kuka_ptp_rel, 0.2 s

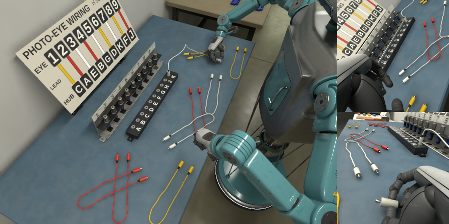R joints 38 79 -71 89 145 -47 -58, 334 -349 6, -34 46 -82, 80 60 0, 1, tips 17 35 106, 24 56 107, 7 44 70. L joints 13 60 9 124 82 -84 -14, 392 322 194, 0 0 -100, -70 71 0, 14, tips 17 -26 107, 17 -68 107, 6 -43 75. Torso joints 351. Base. Camera 455 705 909, 9 -59 -80, -99 -15 0

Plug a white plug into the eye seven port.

R: PTP_REL {A1 2.26, A2 3.93, A3 0.81, A4 6.75, A5 -4.83, A6 2.56, A7 5.33}
R: GRIP(0.0)
R: SET_middle({middle_x 0.0, middle_y 0.0, middle_z -1.8})
L: PTP_REL {A1 -0.10, A2 0.00, A3 0.11, A4 0.03, A5 0.02, A6 0.00, A7 -0.02}
L: GRIP(14.0)
